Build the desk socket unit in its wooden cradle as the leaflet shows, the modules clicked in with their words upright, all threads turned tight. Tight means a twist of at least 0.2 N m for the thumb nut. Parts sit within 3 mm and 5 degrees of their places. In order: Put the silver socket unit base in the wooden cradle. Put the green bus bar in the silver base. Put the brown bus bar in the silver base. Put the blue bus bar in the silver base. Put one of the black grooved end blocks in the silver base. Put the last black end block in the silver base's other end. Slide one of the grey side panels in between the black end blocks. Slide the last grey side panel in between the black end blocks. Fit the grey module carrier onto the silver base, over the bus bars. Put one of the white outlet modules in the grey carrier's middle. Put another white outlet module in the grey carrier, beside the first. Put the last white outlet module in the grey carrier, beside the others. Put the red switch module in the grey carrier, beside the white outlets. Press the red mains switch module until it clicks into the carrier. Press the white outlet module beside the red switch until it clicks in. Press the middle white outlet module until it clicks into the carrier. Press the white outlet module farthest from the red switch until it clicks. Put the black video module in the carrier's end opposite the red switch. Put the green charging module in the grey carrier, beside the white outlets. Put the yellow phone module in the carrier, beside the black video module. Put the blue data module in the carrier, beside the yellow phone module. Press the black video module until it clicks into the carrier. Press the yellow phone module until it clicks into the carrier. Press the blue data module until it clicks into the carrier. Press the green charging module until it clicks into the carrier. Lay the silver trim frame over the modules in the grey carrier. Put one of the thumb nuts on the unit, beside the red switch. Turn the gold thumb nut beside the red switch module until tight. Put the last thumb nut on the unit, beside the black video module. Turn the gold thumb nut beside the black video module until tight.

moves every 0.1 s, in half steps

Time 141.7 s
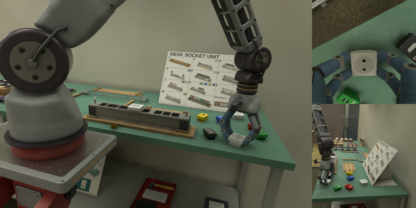C518 R572575399500600500426500567045t518470646i518531647m482531646r482469647e513442381

Rt500508498i500487497m500487497r500514497
Rt500514496i500480494m500480494r500522493
Rr500520494
Rm500481495
R500494500
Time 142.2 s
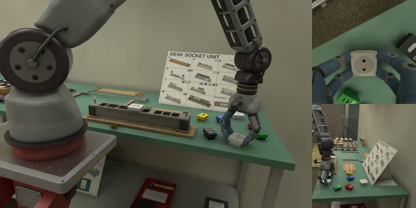C518 R572576399500600500426500567043t518471646i518529646m482530646r482471646e513442381

R500480500
R500462500500502500500
R500440500500508500500
R496422502500516500500
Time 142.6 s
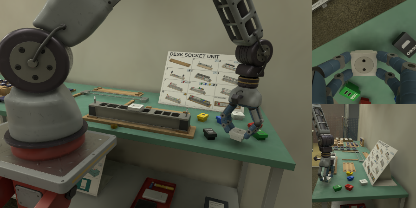C518 R572571399500600500426500567043t518471646i518529646m482530646r482471646e509438380

R480404507500524500500
R457400517500530500500
R424422528500536500500
R396454538500540502500
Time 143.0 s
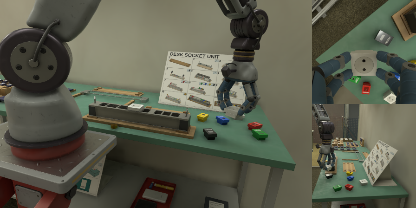C518 R564550402501600501442500582043t518471646i518529646m482530646r482471646e495427378

R382484543500540502500
R378496545500540502500
R378504545500540500500
R378504545500540500500
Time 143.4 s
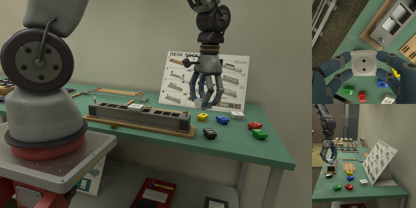C518 R540549411501600500467500595043t518471646i518529646m482529646r482471646e480419380

R376504545500540502500
R376504545500542502500
R378504545502542502500
R378506545502540502500
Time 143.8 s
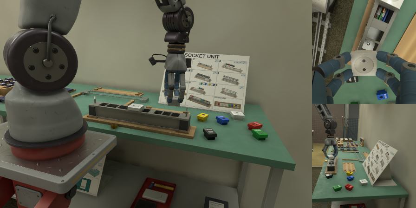C518 R518549418501600499492501600043t518471646i518529646m482529646r482471646e467415381

R378504545500540502500
R378504545500538502500
R380506545502534502500
R386508543502526502500
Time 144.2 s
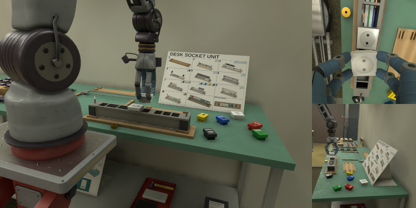C518 R490551428501600500522500598043t518471646i518529646m482529646r482471646e456413382

R402512538500518502500
R422518531500510502500
R447524521
R471526512
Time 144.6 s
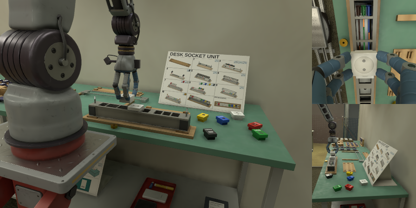C518 R474554434500600499530500595043t518471646i518529646m482529646r482471646e452413386

R488516505
R496506502
hold
hold
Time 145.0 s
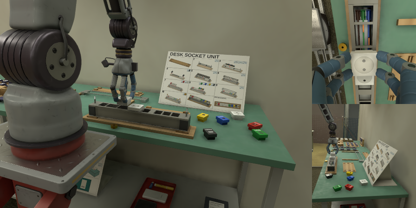C518 R472556435500600500530500595043t518471646i518529646m482529646r482471646e452414389

R500502500
R500508500
R500516500
R500520500
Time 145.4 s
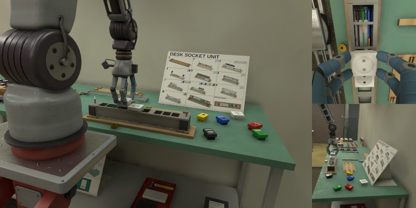C518 R472558435500600500530500595043t518471646i518529646m482529646r482471646e453415390

R500520500
R500518500
R500518500
R498518500
